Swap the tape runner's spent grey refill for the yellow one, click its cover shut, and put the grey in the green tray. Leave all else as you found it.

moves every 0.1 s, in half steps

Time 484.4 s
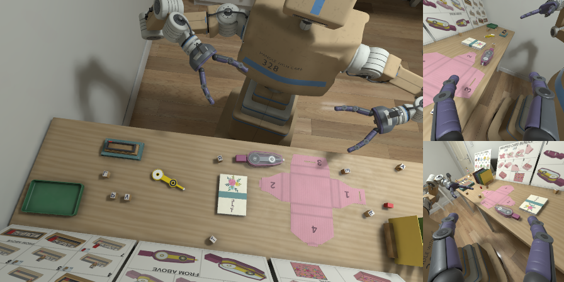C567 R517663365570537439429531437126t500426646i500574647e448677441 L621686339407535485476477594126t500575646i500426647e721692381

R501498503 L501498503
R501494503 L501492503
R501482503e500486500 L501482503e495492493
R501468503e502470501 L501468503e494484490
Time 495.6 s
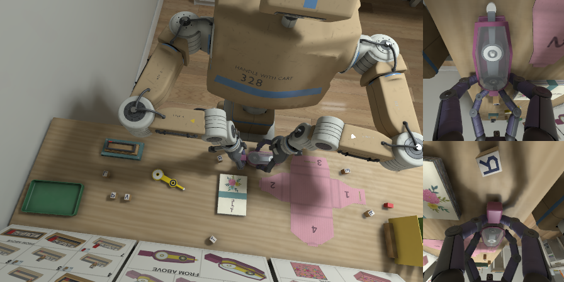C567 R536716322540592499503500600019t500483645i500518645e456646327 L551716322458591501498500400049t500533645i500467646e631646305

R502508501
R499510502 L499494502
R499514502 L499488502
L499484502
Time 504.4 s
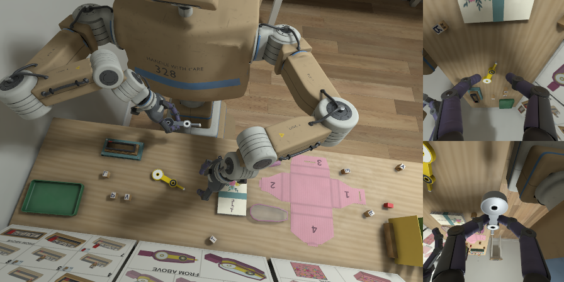C567 R476690344547588498503500600012t500485645i500514646e393628331 L498692293460592504491500400045t500531646i500469646e574626316

hold
hold
hold
hold
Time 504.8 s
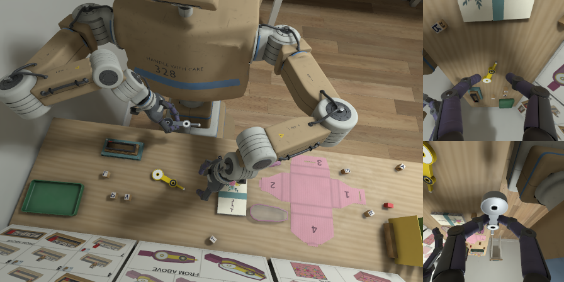C567 R475690344547588498503500600012t500485645i500514646e392628332 L497692293460591504491500400045t500531646i500469646e573626316

hold
hold
hold
L475502509500510500500t500495500i500505500
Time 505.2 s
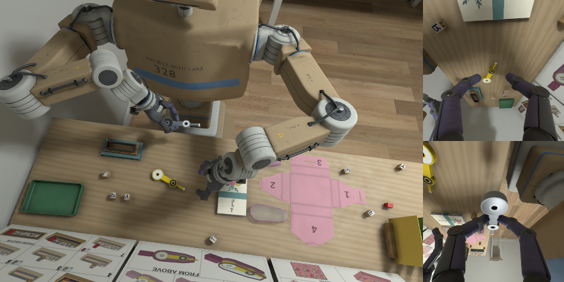C567 R475690344547588498503500600012t500485645i500514646e392628332 L497692294460591504491500400045t500531646i500469646e573626316

L443510518499520502500
L417520524499528502500t500495500i500505500
L406532527499534502500t500496500i500505500
L404544528499536502500i500504499
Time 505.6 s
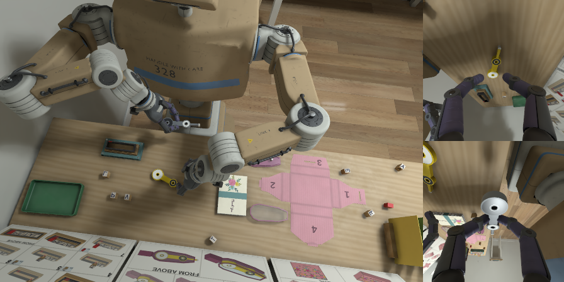C567 R475690344547588498503500600012t500485645i500514646e392628332 L479698298461591513469500405032t500524646i500475646e558627313

L414550527499534502500t500493498i500511497
L438550519499524502500t500498499i500503499
L462542512499516502500t500493498i500509498
L486522506t500503501i500496502
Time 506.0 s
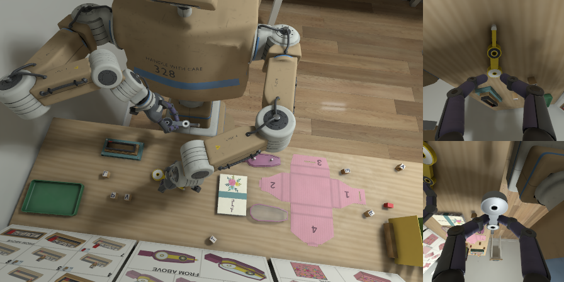C567 R475690344547588498503500600012t500485645i500514646e392628332 L468707301463591519454500411022t500520645i500482645e542632314

L497506505
hold
L501498503t500502501
hold
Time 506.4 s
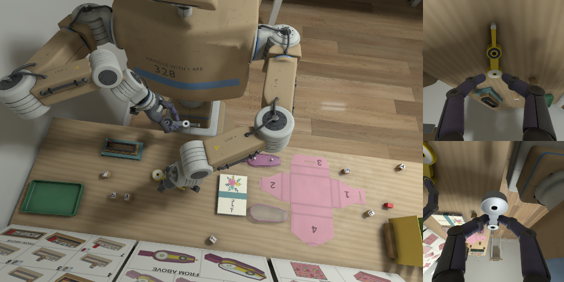C567 R475690344547588498503500600012t500485645i500514646e392628332 L467708302463591519454500411029t500523646i500478647e541633314

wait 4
L504498502
hold
hold
hold
L502510501
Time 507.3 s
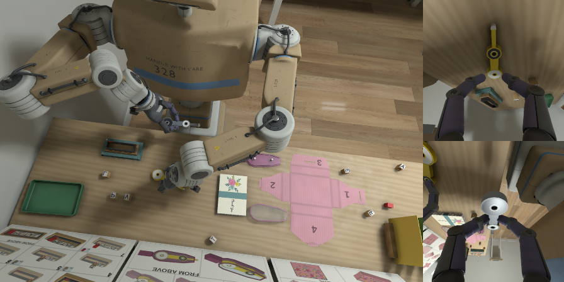C567 R475690344547588498503500600012t500485645i500514646e392628332 L467708302463591519454500411029t500524646i500478647e541633314

L502522501
L502530501
L502530501500502500500
L500530500
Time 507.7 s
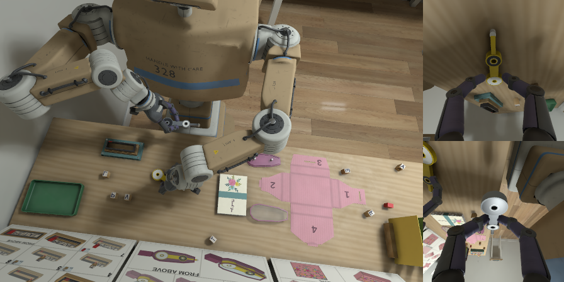C567 R475690344547588498503500600012t500485645i500514646e392628332 L467714301463591520453500412029t500524646i500478647e540637314

L500526500
L502516501499500502500
hold
hold
